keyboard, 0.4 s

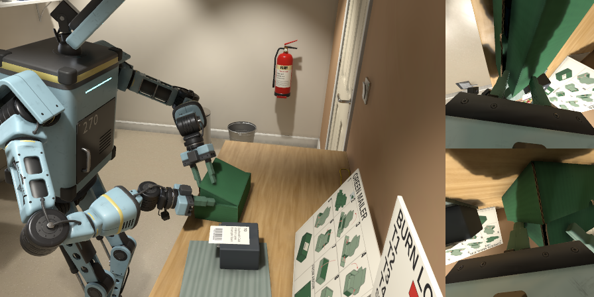R -38 683 964, 93 28 25, -26 -1 97, 0. L -55 652 1039, 31 82 -49, 86 -46 -23, 44. Base. Camera 1605, 0 45 89, 100 0 0

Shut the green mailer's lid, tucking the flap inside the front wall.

L> a14 f17 w3 i1 j5
